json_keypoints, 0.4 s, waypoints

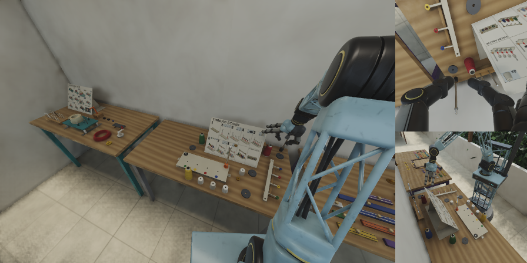R 659 -324 248, 23 -11 -97, 68 72 9, 26, tips 0 -26 176, 30 125 156, 0 23 178, -30 125 157. Base. Camera 26 206 827, 77 3 -64, 3 -100 0
{"arm": {"points": [630.6, -311.1, 363.7, 642.9, -340.7, 245.8, 674.4, -307.2, 249.7], "thumb": [0.0, -26.0, 176.1], "index": [30.3, 125.1, 156.4], "middle": [0.0, 23.5, 178.2], "ring": [-30.3, 124.8, 156.9]}, "base": [0.0, 0.0, 0.000]}

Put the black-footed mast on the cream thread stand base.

{"arm": {"points": [674.2, -378.2, 373.3, 695.0, -397.9, 254.4, 707.7, -353.3, 258.4], "thumb": [0.0, -26.3, 176.1], "index": [30.3, 125.9, 156.4], "middle": [0.0, 23.4, 178.2], "ring": [-30.3, 124.2, 156.5]}}
